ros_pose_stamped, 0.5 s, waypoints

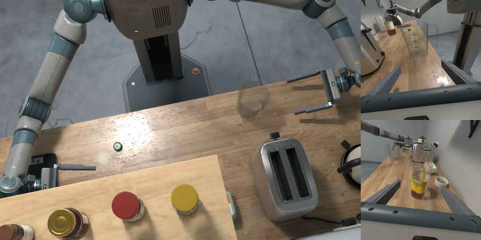R 702 -314 171, 12 92 -36, 99 -13 0, 128. L 474 495 56, -8 -92 -37, -100 9 0, 128. Camera 976 14 1409, -35 1 -94, 19 98 -6
right_pose: {position: {x: 0.7016, y: -0.3144, z: 0.1707}, orientation: {x: -0.621, y: -0.543, z: -0.425, w: 0.372}}
right_gripper: {position: 0.1280}
left_pose: {position: {x: 0.4740, y: 0.4950, z: 0.0556}, orientation: {x: 0.560, y: -0.611, z: 0.377, w: 0.413}}
left_gripper: {position: 0.1280}

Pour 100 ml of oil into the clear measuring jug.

right_pose: {position: {x: 0.7181, y: -0.2072, z: 0.1275}, orientation: {x: -0.621, y: -0.543, z: -0.425, w: 0.372}}
left_pose: {position: {x: 0.4743, y: 0.4952, z: 0.0554}, orientation: {x: 0.560, y: -0.611, z: 0.377, w: 0.413}}
